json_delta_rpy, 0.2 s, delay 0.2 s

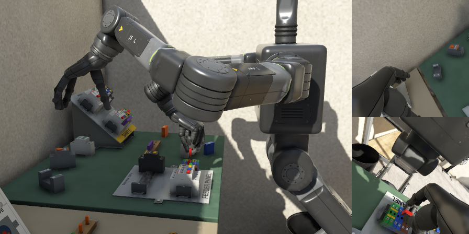R 280 51 100, 0 -1 -100, -100 4 0, 4, tips 15 36 124, 23 54 126, 6 56 125, -10 43 56, -22 42 51. L 524 295 284, 0 0 -100, -100 0 0, 96, tips 15 12 123, 21 -106 124, 4 -106 125, -13 -107 122, -28 -104 102. Base. Camera 159 1099 458, 16 -96 -23, -99 -16 1

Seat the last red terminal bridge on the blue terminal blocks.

{"right": {"position": {"x": 0.8, "y": -0.9, "z": -3.0}, "rotation": {"roll": 1.1, "pitch": 4.9, "yaw": 0.0}, "grip": 0.00}, "left": {"position": {"x": -0.1, "y": 0.3, "z": 0.0}}}
